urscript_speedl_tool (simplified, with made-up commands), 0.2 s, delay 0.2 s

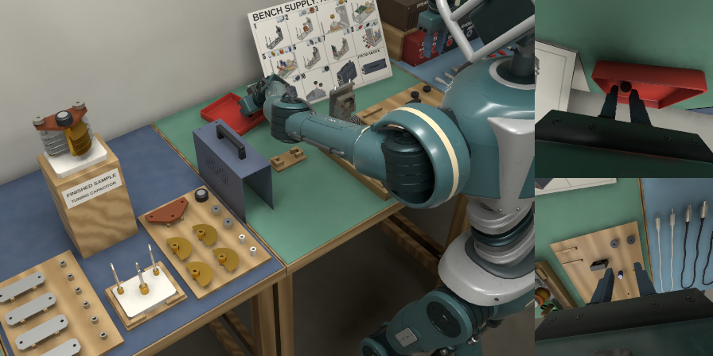R 427 844 1449, 0 100 0, 83 0 56, 35. L -99 984 1395, -40 71 58, -82 0 -57, 21. Base. Camera 1001, -3 67 74, 100 4 0

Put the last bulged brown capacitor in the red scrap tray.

right: speedl(in_tool([0.000, 0.000, 0.000, 0.00, 0.00, 0.00]), a=5)
right: rq_move(173)
left: speedl(in_tool([0.000, 0.000, 0.000, 0.00, 0.00, 0.00]), a=5)
left: rq_move(194)
set_base([0.000, 0.000, 0.00])
